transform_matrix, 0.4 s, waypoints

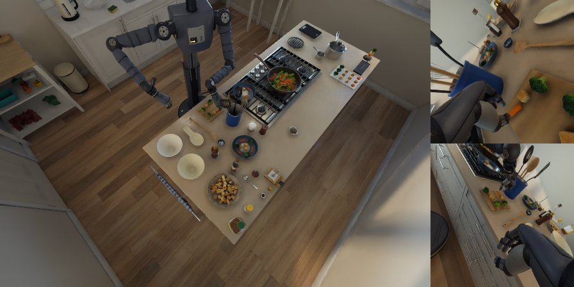R 370 -366 1029, 0 0 -100, 57 82 0, 16, tips 15 31 124, 21 62 125, 4 63 125, -13 63 122, -27 65 109. L 514 24 974, -2 24 -97, -100 -9 0, 7, tips 15 -31 124, 15 -63 125, 7 -43 74, -10 -40 66, -21 -39 59. Base. Camera 1322 -398 2210, -38 19 -91, 39 92 3
right matrix: -0.819 0.574 0.000 0.370 0.574 0.819 0.002 -0.366 0.001 0.002 -1.000 1.029; gripper: 0.016; thumb: 0.015 0.031 0.124; index: 0.021 0.062 0.125; middle: 0.004 0.063 0.125; ring: -0.013 0.063 0.122; little: -0.027 0.065 0.109
left matrix: 0.086 -0.996 -0.019 0.514 -0.966 -0.088 0.241 0.024 -0.242 -0.002 -0.970 0.974; gripper: 0.007; thumb: 0.015 -0.031 0.124; index: 0.015 -0.063 0.125; middle: 0.007 -0.043 0.074; ring: -0.010 -0.040 0.066; little: -0.021 -0.039 0.059
base: 0.000 0.000 0.000

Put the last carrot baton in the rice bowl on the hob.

right matrix: -0.820 0.573 0.002 0.370 0.573 0.820 0.002 -0.366 0.000 0.002 -1.000 1.029; thumb: 0.015 0.032 0.124
left matrix: 0.069 -0.997 -0.015 0.514 -0.968 -0.071 0.242 0.026 -0.242 -0.002 -0.970 0.940; gripper: 0.010; thumb: 0.015 -0.029 0.124; index: 0.015 -0.065 0.125
